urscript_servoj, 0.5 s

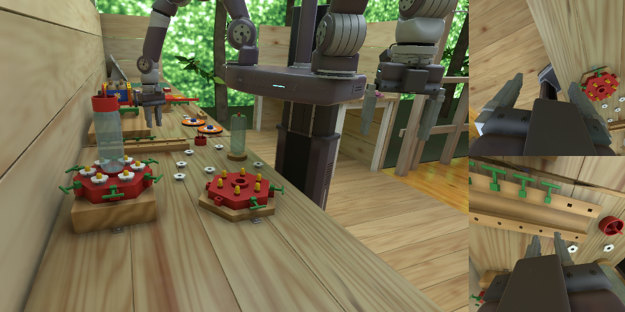R joints 43 21 63 76 10 23 38, 312 -403 109, 0 8 -100, -100 0 0, 30. L joints 53 15 14 127 1 24 -19, 236 423 267, 1 0 -100, 57 -82 0, 94. Torso joints 824. Base. Camera 819 589 405, -64 -67 -37, -73 68 4
servoj([0.7486, 0.3719, 1.1010, 1.3316, 0.1666, 0.3939, 0.6661]) # right
rq_move(174) # right
servoj([0.9331, 0.2620, 0.2397, 2.2175, 0.0142, 0.4136, -0.3376]) # left
rq_move(0) # left
set_torso([0.824])
set_base([0.000, 0.000, 0.0000])

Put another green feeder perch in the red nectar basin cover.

servoj([0.9282, 0.6256, 1.0308, 1.1305, 0.1668, 0.3974, 0.8919]) # right
servoj([0.9331, 0.2646, 0.2366, 2.2192, 0.0120, 0.4115, -0.3356]) # left
